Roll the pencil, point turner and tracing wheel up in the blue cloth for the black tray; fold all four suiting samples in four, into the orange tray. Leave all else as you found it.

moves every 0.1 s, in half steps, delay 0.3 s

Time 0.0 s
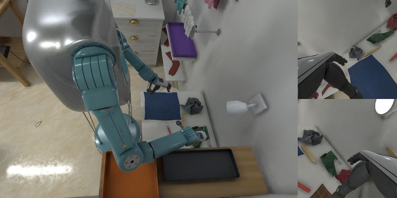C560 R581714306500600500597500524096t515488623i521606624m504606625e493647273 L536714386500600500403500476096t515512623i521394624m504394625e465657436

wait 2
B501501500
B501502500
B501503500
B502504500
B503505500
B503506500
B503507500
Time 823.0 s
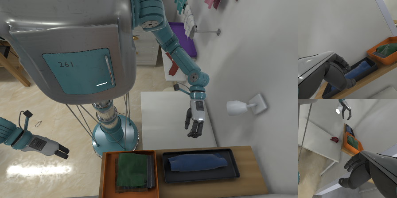C560 R423671279508600497594492468033t515523625i521571626m504571625e331611313 L560657305491589455482543589030t515476624i521431625m504431625e531627414

L542492556509486490500
L529492542507490490500e491480524
L518494527506494493500e496484517
L510498513503496497500e499492507
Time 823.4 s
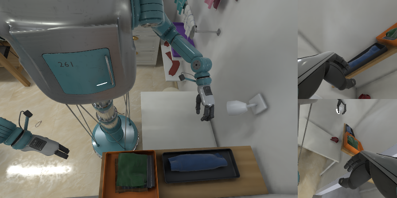C560 R423671279508600497594492468033t515523625i521571626m504571625e331611313 L574656321507592461472539588030t515476624i521431625m504431625e528621423

L504500505
hold
hold
hold
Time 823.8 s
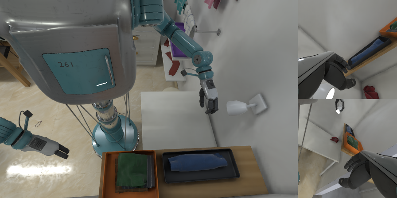C560 R423671279508600497594492468033t515523625i521571626m504571625e331611313 L578654326512593465470537588030t515476624i521431625m504431625e527619425

R500504500 L500502500
R500510500e500510500 L500510500e503506503
R500518500e500520500 L500520500e506512504
R500526500e500530500 L500528500e506522504
R500534500e500536500 L500534500e505528502
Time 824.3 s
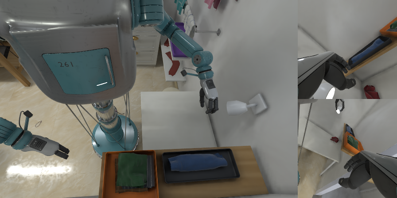C560 R423672279508600497594492468033t515523625i521571626m504571625e331612314 L578655327512593465470537588030t515476624i521431625m504431625e528619425

R500542500e500542500 L500542500e505534502
R500548500e500546500 L500548500e505536502
R500556500e503550501 L499556498e504538500
R500550500e503546501 L499550498e503538501
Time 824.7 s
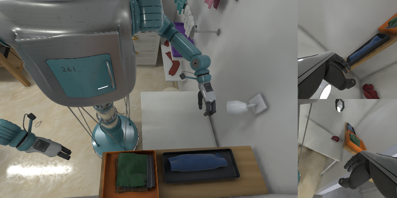C560 R423681279508600498594492468033t515523625i521571626m504571625e331619314 L578664327512593465470537588030t515476624i521431625m504431625e529625426

R500542500e500542500 L500542500e503536501
R500540500e499542498 L500538500e503536501
R500546500e499544498 L500544500e503536501
R500544500e499544498 L500544500e503536501
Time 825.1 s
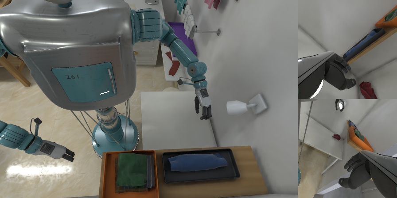C560 R423690279508600497594492468033t515523625i521571626m504571625e331629314 L578673326512593465470537588030t515476624i521431625m504431625e529633426

R500542500e499544498 L501544502e503536501
R500544500e499544498 L500544500e502538499
R500544500e499544498 L500542500e502538499
R500544500e499544498 L500544500e502536499
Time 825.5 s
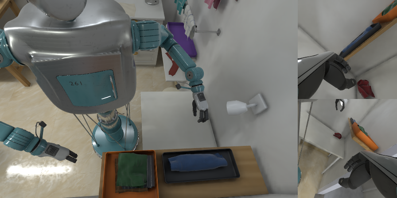C560 R423700279508600497594492468033t515523625i521571626m504571625e331638313 L578683327512593465470537588030t515476624i521431625m504431625e530640426

R500546500e499544498 L500546500e502536499
R500544500e499544498 L500546500e502536499
R500544500e499544498 L500544500e502536499
R500542500e499542498 L500542500e502534499
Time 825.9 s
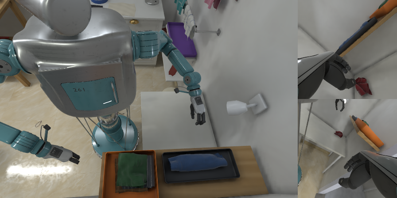C560 R423709279508600497594492468033t515523625i521571626m504571625e331648313 L578692326512593465470537588030t515476624i521431625m504431625e530648426

R500540500e499540498 L500540500e502532499
R500542500e499540498 L500540500e504530498
R500540500e498540496 L500540500e504530498
R500540500e498542496 L500542500e504532498
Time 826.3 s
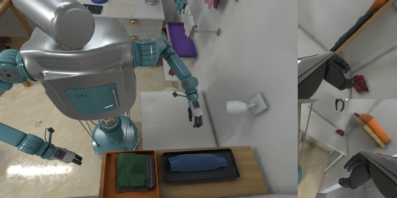C560 R423718279508600497594492468033t515523625i521571626m504571625e331657313 L578701326512593465470537588030t515476624i521431625m504431625e531656426

R500544500e498544496 L500544500e504534498
R500548500e501546497 L500546500e504534498
R500544500e498544496 L500544500e504532498
R500542500e498544496 L500544500e504530498
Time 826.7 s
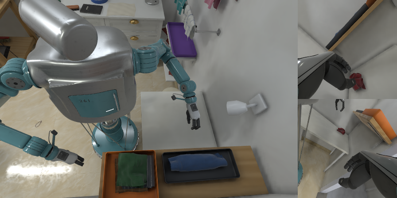C560 R423727279508600497594492468033t515523625i521571626m504571625e330665312 L578710327512593465470537588030t515476624i521431625m504431625e531662426

R500546500e500546496 L500546500e504530498
R500546500e500546496 L500546500e503530497
R500542500e498544496 L500542500e504528498
R500538500e498540495 L500538500e504524498
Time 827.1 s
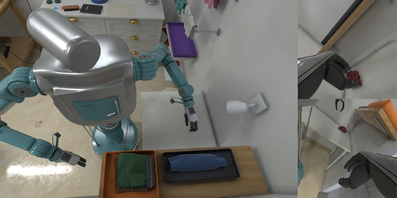C560 R423737279508600497594492468033t515523625i521571626m504571625e330675311 L578720327512593465470537588030t515476624i521431625m504431625e532669426

R500532500e497536493 L500530500e504520498
R500522500e498526496 L500522500e504512498
R500512500e499516498 L500514500e504504500
Le504498500
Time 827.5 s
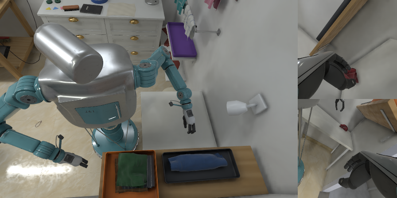C560 R423745279508600497594492468033t515523625i521571626m504571625e330684310 L578728326512593465470537588030t515476624i521431625m504431625e533674425

hold
hold
hold
L502504499t500501500i500499500m500499500
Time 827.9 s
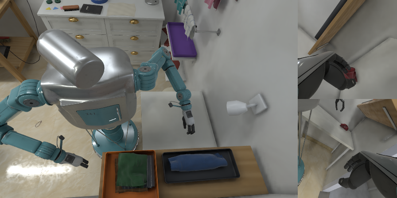C560 R423746279508600497594492468033t515523625i521571626m504571625e329685310 L578729326512593465470537588030t515476624i521431625m504431625e533674425

L518516496495498498500t500502500i500498500m500498500e499520492
L536532493489498496500m500498500e496546480
L546540491487498495500t500501500e492562471
L545540489487496495500e489566465
L543538490489496494500e482570460
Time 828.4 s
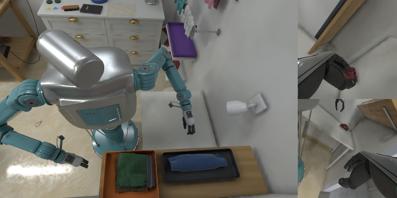C560 R423746279508600497594492468033t515523625i521571626m504571625e329685310 L580731326513592462470540587032t515477624i521430625m504430625e533679423

L544540491489498496500
L546540491489498496500
L545540489489496494500
L543540490489496494500
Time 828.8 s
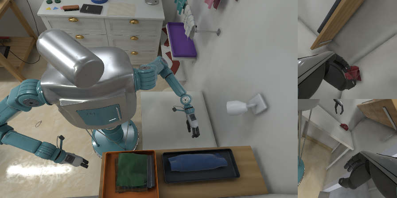C560 R423746279508600497594492468033t515523625i521571626m504571625e330685310 L590740323517587454470549582034t515478624i521429625m504429625e530693415

L540538491489498496500
L526524495492498497500
hold
hold
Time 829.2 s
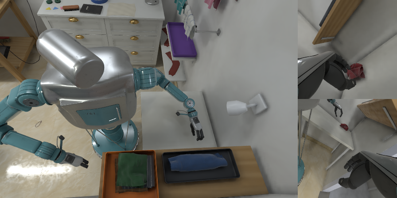C560 R423746279508600497594492468033t515523625i521571626m504571625e330685310 L600748321521582447470557577034t515478624i521429625m504429625e528706402

hold
L510510487497498499500t500503500i500497500m500497500
L522520475492496497500t500508500i500492500m500492500
L526524469491496495500
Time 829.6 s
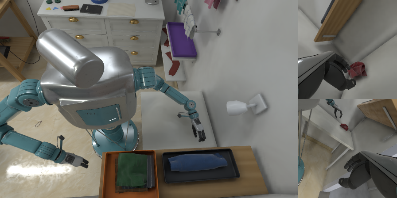C560 R423746279508600497594492468033t515523625i521571626m504571625e330685310 L602750320522581445470559575034t515478624i521429625m504429625e528707400

L526524471491496495500
L526524471491494495500
L526524471489494496500
L526524469489496496500
